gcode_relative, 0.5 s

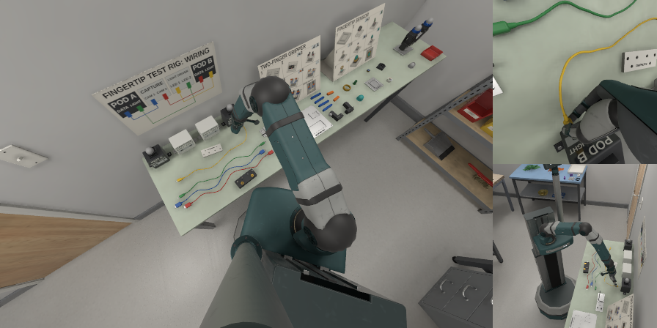R 545 379 45, 78 1 -63, -58 38 -72, 0, tips 16 36 125, 16 57 126, 6 45 62. Base. Camera -6 189 894, 35 10 -93, 27 -96 0

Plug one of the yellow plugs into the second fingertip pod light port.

G91 G1 X1.9 Y3.2 Z-3.2 A-0.1 B0.0 C0.4 S0.0
M100 (thumb) -2.3 -14.3 7.2
M100 (index) -3.4 13.9 8.5
